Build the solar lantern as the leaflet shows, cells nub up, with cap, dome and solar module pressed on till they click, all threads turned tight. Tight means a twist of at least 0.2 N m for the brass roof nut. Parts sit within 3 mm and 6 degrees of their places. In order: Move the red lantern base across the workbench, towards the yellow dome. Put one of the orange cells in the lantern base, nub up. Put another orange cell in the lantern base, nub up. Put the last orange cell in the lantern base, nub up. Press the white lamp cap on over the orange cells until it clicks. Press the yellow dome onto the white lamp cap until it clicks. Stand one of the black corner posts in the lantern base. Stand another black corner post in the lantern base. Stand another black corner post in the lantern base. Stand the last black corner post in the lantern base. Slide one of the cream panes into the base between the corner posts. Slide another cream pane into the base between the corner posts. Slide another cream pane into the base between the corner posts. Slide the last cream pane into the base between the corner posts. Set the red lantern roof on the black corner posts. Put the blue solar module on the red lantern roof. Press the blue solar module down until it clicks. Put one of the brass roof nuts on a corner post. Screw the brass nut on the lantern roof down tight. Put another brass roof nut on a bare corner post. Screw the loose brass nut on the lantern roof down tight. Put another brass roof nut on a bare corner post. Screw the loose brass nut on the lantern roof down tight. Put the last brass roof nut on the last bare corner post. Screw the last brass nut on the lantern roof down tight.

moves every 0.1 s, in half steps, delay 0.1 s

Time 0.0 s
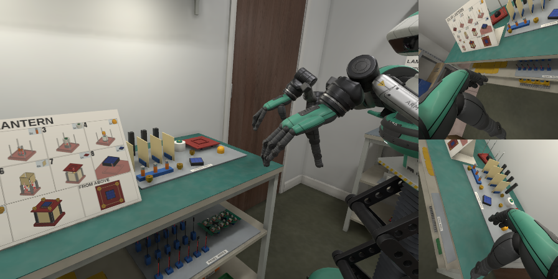C517 R562555474500600500401500512096t515488623i521606624m504606625r487607622l472604602e630538539 L549549377500600500599500487096t515512623i521394624m504394625r487393622l472396602e617539310

hold
R491484518500496500500t500506501i500494501m500494500r500494500l500496502 L489484484502500510500
R480460544500488500500t500511501i500489501m500488500r500488500l500491504 L470462461502500524500
R471444562500482500500t500511501i500488501m500488500r500488500 L457446443504500534500
R470440567500482500500t500506500i500495500m500490500r500490500 L454442439505500538500
R468440569500482500500t500505500i500496500m500495500r500495500l501496502 L452444440505500540500
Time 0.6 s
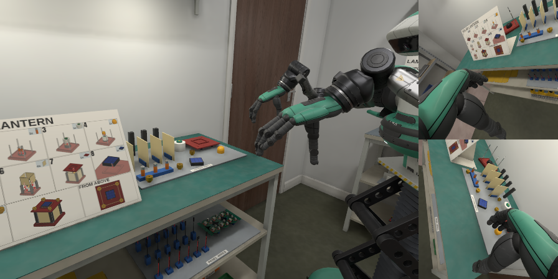C517 R557547484500600500400500502080t515499624i521594626m504594625r488595622l472596606e633534542 L542540369482598503598518487096t515512623i521394624m504394625r487393622l472396602e623535306

R468440569500482500500t500506501m500499500 L452444440503500540500e560452470
R468440567500482500500t500518500i500491500m500497500 L450442442503500540500e540494486
R468442567500482500500t500503500i500499500m500499500l500499501 L451444444505500538500e518536501
R468444567500482502500t500510500i500495501m500495500 L450448440505498538500e510556508
R468442567500482502500t500491500i500503500m500501500 L450448438505498538500
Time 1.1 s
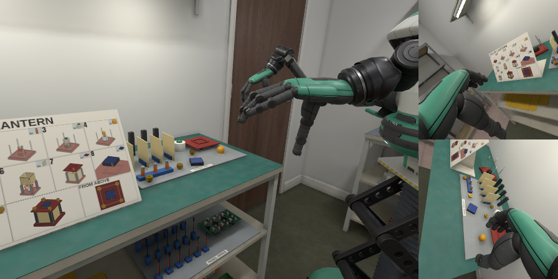C517 R549532502501600500401501485063t515511625i521588626m504590625r488591622l472593608e634528543 L528525353450586507585551489096t515512623i521394624m504394625r487393622l472396602e635530300

R477454551500486500500m500501500 L464460452504498530500
R490478524t500492499 L485482476
hold
R500500500500500502500
hold
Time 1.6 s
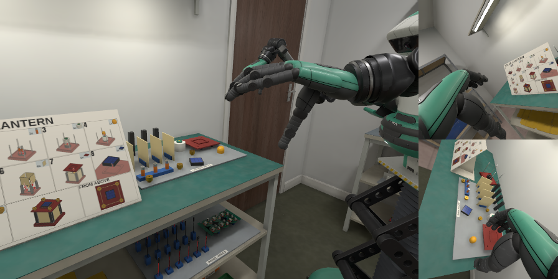C517 R545524510500600499403500477071t515504624i521590626m504590625r488591622l473591608e631524542 L521519345436577508576564491096t515512623i521394624m504394625r487393622l472396602e636538302

hold
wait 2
B502501500
B505503500
B508506500
B511508501
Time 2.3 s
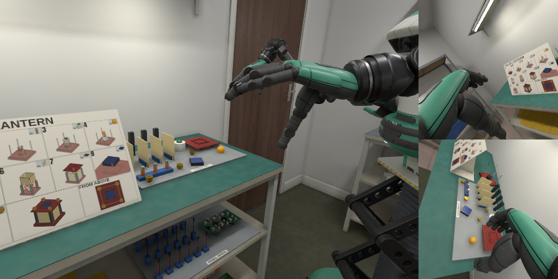C517 R544524510500600499403500477071t515504624i521590626m504590625r488591622l473591608e630525542 L520518345436576507576564491096t515512623i521394624m504394625r487393622l472396602e634538301

B514510501
B517511501
B519513501
B522516501
B526518501
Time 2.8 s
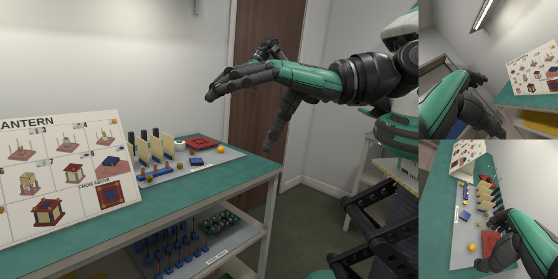C517 R535525505500600499403500477071t515504624i521590626m504590625r488591622l473591608e622525538 L513518340436577507576564491096t515512623i521394624m504394625r487393622l472396602e627538297

B529519501
L496502499 B530521502
B532523502
B535524502
B537525502
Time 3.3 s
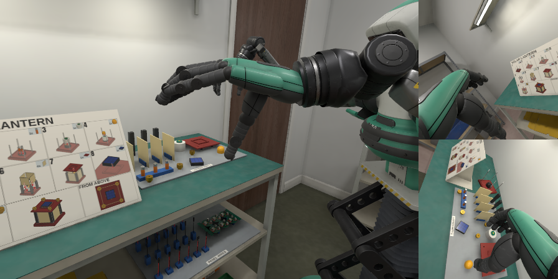C517 R516525494500600499403500476071t515503624i521590626m504590625r488591622l473591608e601525527 L495518330436577507576564492096t515512623i521394624m504394625r487393622l472396602e607538286

B539527502
B540528502
B542529502
B543530502
B543530502
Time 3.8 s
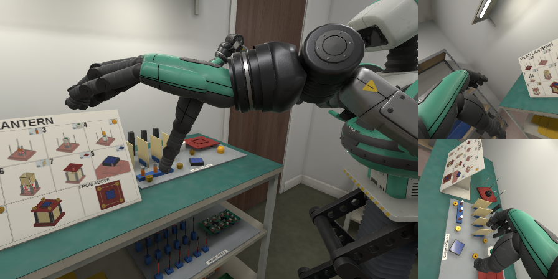C517 R493524481500600499403500476071t515503624i521590626m504590625r488591622l473591608e577525514 L473519316436577506576564492096t515512623i521394624m504394625r487393622l472396602e585538273

B544530502
B545531502
B545532502
B545531503
B545531503
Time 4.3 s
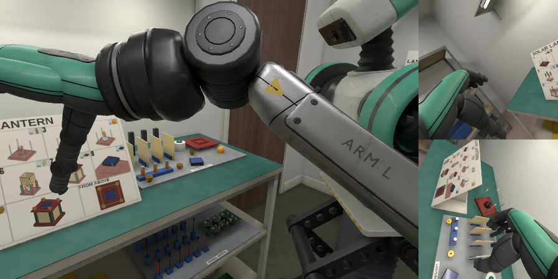C517 R470525468500600499403500475071t515504624i521590626m504590625r488591622l473591608e556525503 L451519303436577506576564493096t515512623i521394624m504394625r487393622l472396602e566538262

B544531502
B543530502
B543529502
B542529502
B541528502
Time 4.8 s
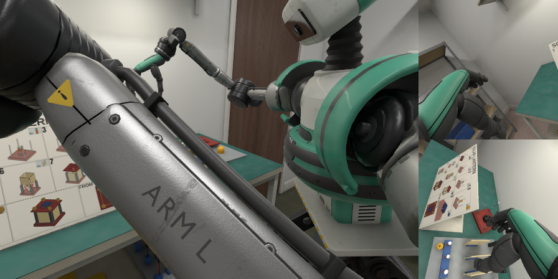C517 R445525453500600500403500474071t515504624i521590626m504590625r488591622l473591608e530525489 L427519288436577505576564494096t515512623i521394624m504394625r487393622l472396602e542538248

B539527502
B537526502
B535525502
B533523502
B531521502
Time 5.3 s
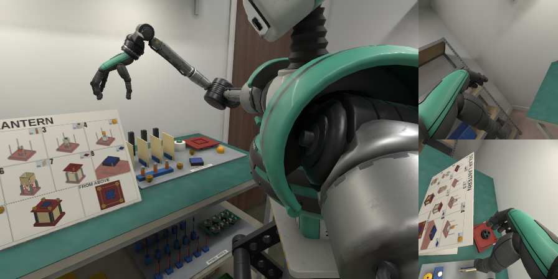C517 R421525439500600500404500473071t515504624i521590626m504590625r488591622l473591608e504525474 L404519273436577505576564494096t515512623i521394624m504394625r487393622l472396602e518538234

B529520501
B526518501
B523516501
B520514501
B518512501
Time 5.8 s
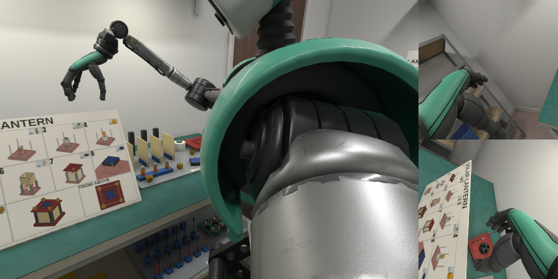C517 R405525430500600500404500473071t515504624i521590626m504590625r488591622l473591608e490525466 L389519264436577505576564494096t515512623i521394624m504394625r487393622l472396602e505538226

B515510501
B512508501
B508506500
B505504500
hold
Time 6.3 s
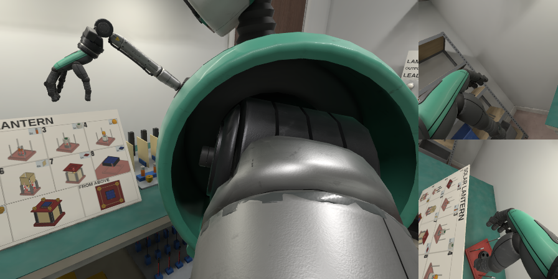C517 R398525426500600500404500473071t515504624i521590626m504590625r488591622l473591608e484525462 L383519260436577505577564495096t515512623i521394624m504394625r487393622l472396602e499538222

hold
hold
hold
hold
hold
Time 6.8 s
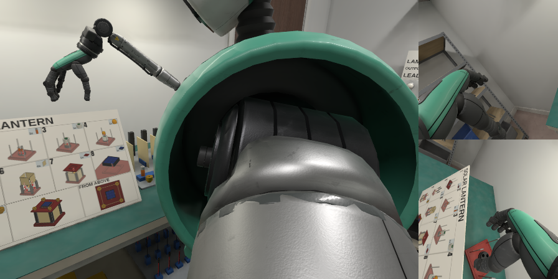C517 R398525425500600499404500473071t515504624i521590626m504590625r488591622l473591608e484525462 L383519260436577504576564495096t515512623i521394624m504394625r487393622l472396602e499538222

E493499
E471494
E439488
E404482
E377477
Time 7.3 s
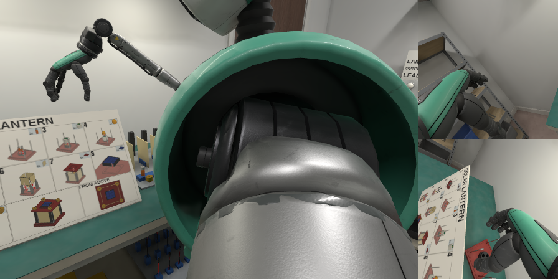C517 R398525425500600499404500473071t515504624i521590626m504590625r488591622l473591608e484525462 L383519260436577505576564495096t515512623i521394624m504394625r487393622l472396602e499538222

E362474
E362474
E376476
E403482
E439489
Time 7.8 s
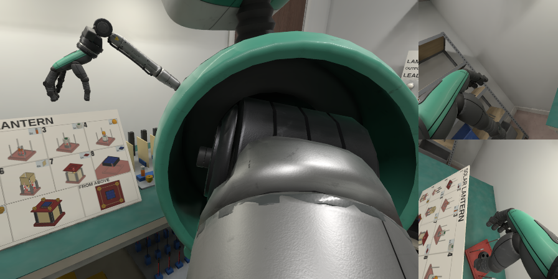C517 R398525425500600499404500473071t515504624i521590626m504590625r488591622l473591608e484525462 L383519260436577505576564495096t515512623i521394624m504394625r487393622l472396602e499538222

hold
hold
hold
hold
hold
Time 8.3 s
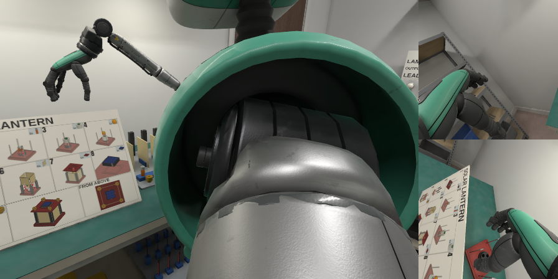C517 R398525425500600499404500473071t515504624i521590626m504590625r488591622l473591608e484525462 L383519260436577505576564495096t515512623i521394624m504394625r487393622l472396602e499538222

hold
R485528526500512500500
R468558553500526500500
R461574566500532500500
R460574565500532500500
R461574563502530501500
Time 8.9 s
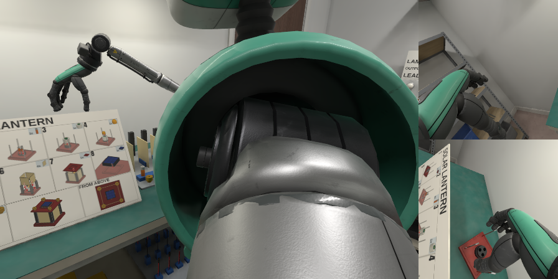C517 R392536436500600499400500490071t515503624i521590626m504590625r488591622l473591608e486527463 L383519260436577505576564495096t515512623i521394624m504394625r487393622l472396602e499538222

R461572563502530501500
R462570564502532501500
R462572564502532501500
R461572563502532501500
R463574558502530501500
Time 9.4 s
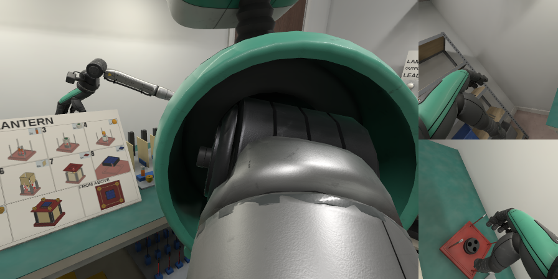C517 R380557454501600500402501521071t515503624i521590626m504590625r488591622l473591608e485532461 L383519260436577504576564495096t515512623i521394624m504394625r487393622l472396602e499538222

R475576539501520503500
R488574521501510503500
R497548507
hold
hold
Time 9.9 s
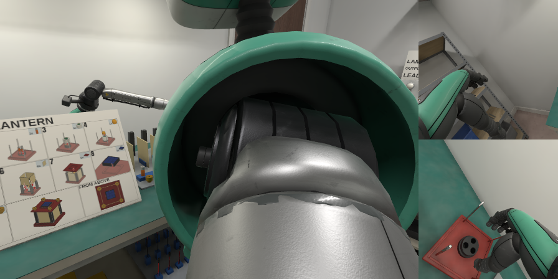C517 R377572460500600500405500531071t515503624i521590626m504590625r488591622l473591608e484536460 L383519260436577505576564495096t515512623i521394624m504394625r487393622l472396602e499538222

hold
hold
R499516497
R496534494
R498546495
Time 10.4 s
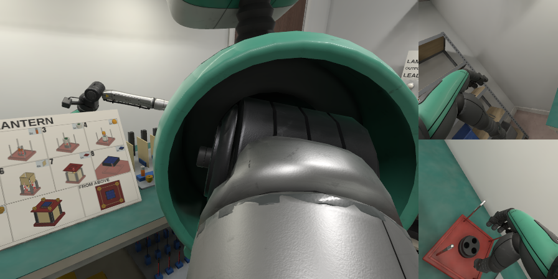C517 R377574459500600500405500531071t515503624i521590626m504590625r488591622l473591608e484536459 L383519260436577505576564495096t515512623i521394624m504394625r487393622l472396602e499538222

R499548497
R500552500500500500500
R502554501
R502556501
R500550500
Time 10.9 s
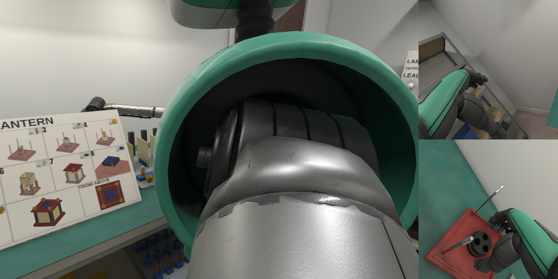C517 R376589459500600500405500531071t515503624i521590626m504590625r488591622l473591608e485541458 L383519260436577505576564495096t515512623i521394624m504394625r487393622l472396602e499538222

R500532500
hold
hold
Rt500504500i500498500m500497500r500497500l500497501
Rt500506500i500496500m500495500r500495500l500495501
Rt500506500m500495500r500495500l500495500
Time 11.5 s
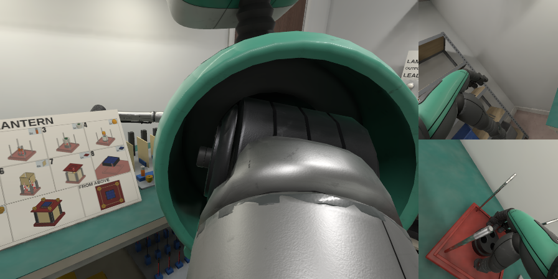C517 R376593459500600500405500531068t515505624i521589626m504589625r488589622l473589609e485543457 L383519260436577505576564495096t515512623i521394624m504394625r487393622l472396602e499538222

Rt500506500i500496500m500495500r500495500l500498500
Rt500505500i500496500m500495500r500495500l499502499
Rt500504500i500496500m500495500r500495500l499503498
Rt500499500i500496500m500495500r500495500l499504498
Rt500499500i500495500m500495500r500495500l499504498
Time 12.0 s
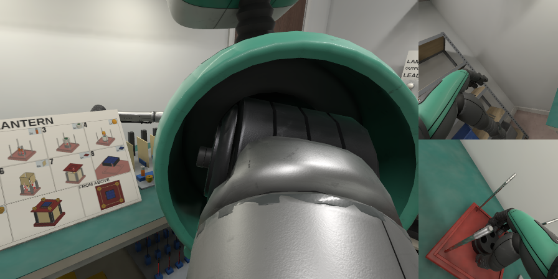C517 R376593459500600500405500531055t515512624i521583626m504581625r488582622l474582611e485543457 L383519260436577505576564495096t515512623i521394624m504394625r487393622l472396602e499538222

Rm500499500r500495500l499508498
Rt500502500i500499500r500496500
Rt501516499i500493499m500496499
Rt502531495i500486498m500492498l500501500
Rt503539490i499480496m500488497
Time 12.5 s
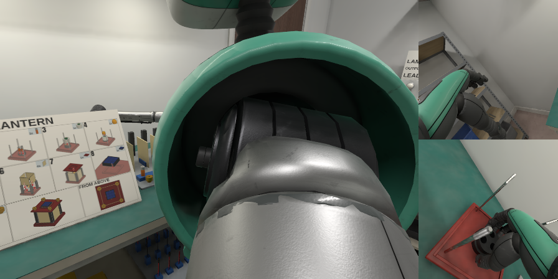C517 R376593459500600500405500531052t515513624i521580626m504580625r488575622l473590609e485543457 L383519260436577505576564495096t515512623i521394624m504394625r487393622l472396602e499538222

Ri499479496
Rt503538489i499477495m501486497r500498500l500499500
hold
Rr500498500
R498494499m500486497l500499500
R500468496
R501438489
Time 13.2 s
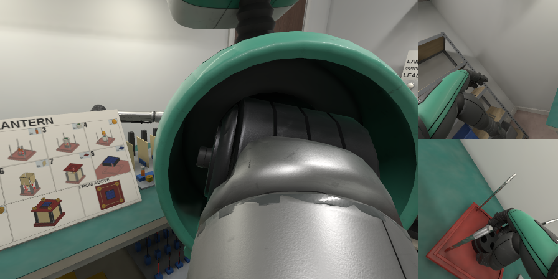C517 R377593459501600500405501531050t515515625i521580625m504579626r488573622l473587609e485543457 L383519260436577504576564495096t515512623i521394624m504394625r487393622l472396602e499538222

R502412483501498503500l500498500
R504398478e496480505
R507402477500498500500
R505410476
R507418477500498500500
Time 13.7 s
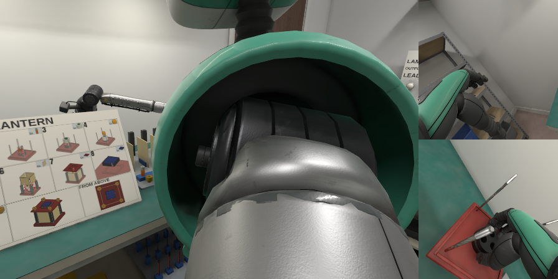C517 R377571454500600500404500529050t515515625i521580625m503579626r488573622l473585609e484537459 L383519260436577504576564495096t515512623i521394624m504394625r487393622l472396602e499538222

R505416476l500499500
R507414477500498500500
R507414477
R507416477500498500500
R505416476
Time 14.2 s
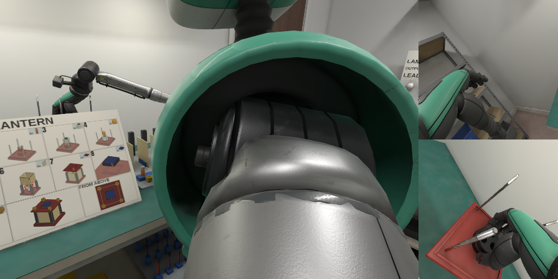C517 R378552448500600500404500528050t515515625i521580625m503579626r488573622l473584609e481531459 L383519260436577504576564495096t515512623i521394624m504394625r487393622l472396602e499538222

R506416474500498500500
R508416475
R508416475500498500500
R508416475
R509416473499498502500
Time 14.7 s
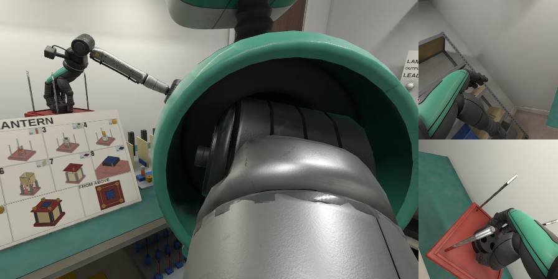C517 R380533442501600500403501526050t515515625i521580625m503579626r488573622l473584609e475524456 L383519260436577504576564495096t515512623i521394624m504394625r487393622l472396602e499538222

R509422469499496502500
R511444454500496500500
R515466441500494500500
R517480428500494500500
R519482425500494500500e485504484
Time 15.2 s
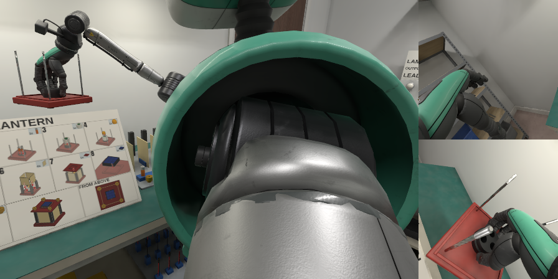C517 R382522429500600500402500522050t515515625i521580625m503579626r488573622l473584609e471520453 L382519260436577504577564495096t515512623i521394624m504394625r487393622l472396602e499538222

R518484422500494500500e481506480
R518484422500494500500
R518482422500494500500
R519482425500494500500
R519482425500494500500
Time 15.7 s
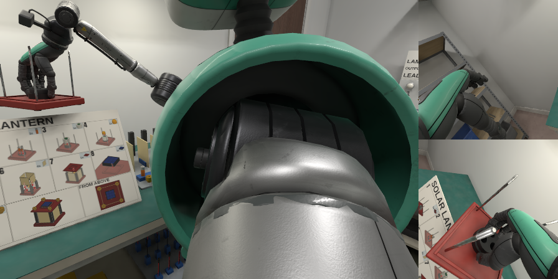C517 R386520409500600500401500517050t515515625i521580625m503579626r488573622l473584609e466520447 L382519260436577504577564495096t515512623i521394624m504394625r487393622l472396602e499538222

R519484429500494500500
R513486455500496500500
R506488483
hold
hold
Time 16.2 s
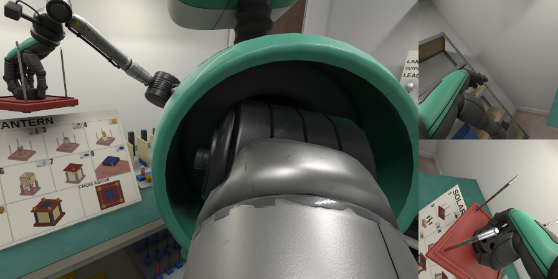C517 R389519400501600500401500514050t515515625i521580625m503579626r488573622l473584609e464519444 L382519260436577504576564495096t515512623i521394624m504394625r487393622l472396602e499538222

hold
hold
R505488498
R505488498
hold
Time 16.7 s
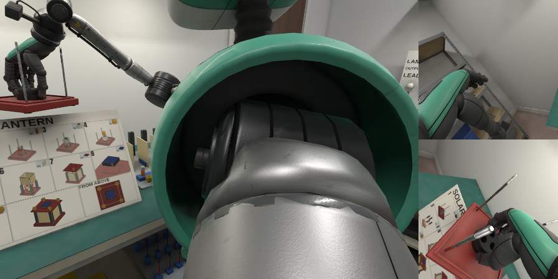C517 R389519400501600500401501514050t515515625i521580625m503579626r488573622l473584609e464519444 L382519260436577504576564495096t515512623i521394624m504394625r487393622l472396602e499538222

hold
hold
B498497496
B494493490
B489488483
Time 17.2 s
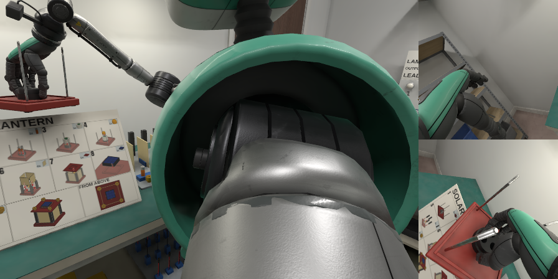C517 R390519402501600500401501515050t515515625i521580625m503579626r488573622l473584609e466519446 L382519262436577506577564494096t515512623i521394624m504394625r487393622l472396602e498538224

B485483475
B480477468
R507488503 B476473462
B472470456
B469467450
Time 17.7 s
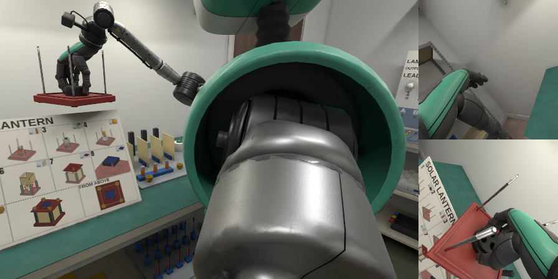C517 R411519430501600500404501527049t515515625i521580625m503579626r488573622l473584609e491519464 L386519293437577513575564484096t515512623i521394624m504394625r487393622l472396602e496538240

B466463446
Rt502538489m501486496l500499500 B463460442
B461459439
B460458437
B459456436
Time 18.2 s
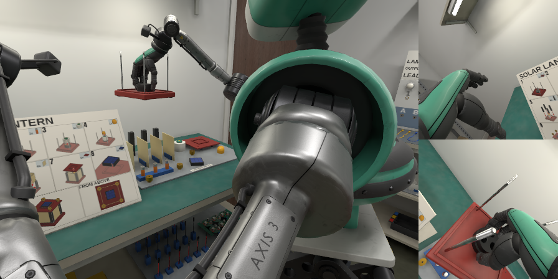C517 R454519473501600500412501547050t515515625i521580625m504579626r488573622l473583609e540519488 L400519344441577526570564469096t515512623i521394624m504394625r487393622l472396602e496538268

B458456435
B459457436
B460458438
B462459440
B464462443
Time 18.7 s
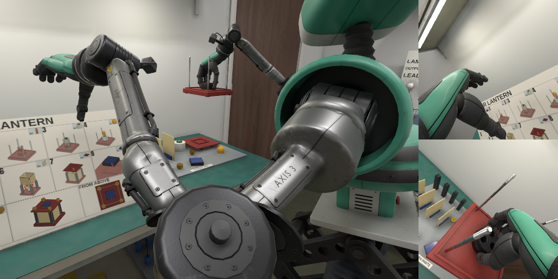C517 R504519504500600500423501564050t515515625i521580625m504579626r488573622l473583609e586519500 L425519389448577538562564455096t515512623i521394624m504394625r487393622l472396602e502538292

B467464447
B470467452
B474471458
B478475464
B482479471
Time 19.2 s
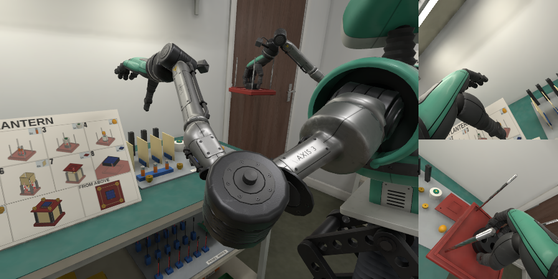C517 R554519522500600499437500578050t514515625i521580625m504579626r488573622l473583609e639519503 L455518424456577547552564444096t515512623i521394624m504394625r487393622l472396602e513538317

B486484478
B491490485
B495495492
hold
hold
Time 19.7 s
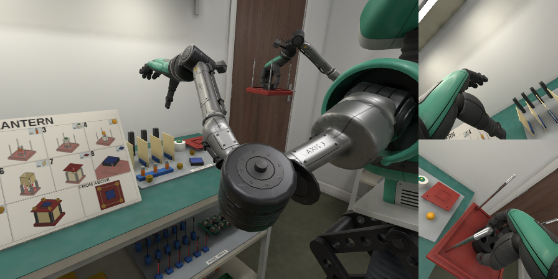C517 R567519525500600500441500581050t514515625i521580625m504579626r488573622l473583609e651519502 L463519432458577549549564441096t515512623i521394624m504394625r487393622l472396602e517538322

hold
hold
hold
hold
hold
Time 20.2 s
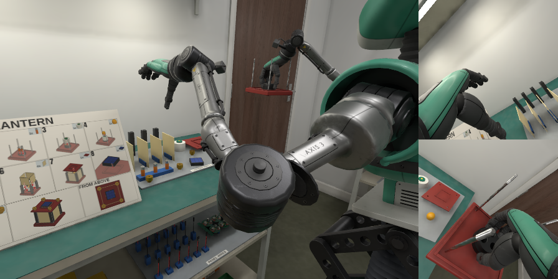C517 R567519525500600500441501581050t514515625i521580625m504579626r488573622l473583609e651519502 L463519432458577549549564441096t515512623i521394624m504394625r487393622l472396602e517538322

hold
E509500
E531501
E563502
E596504
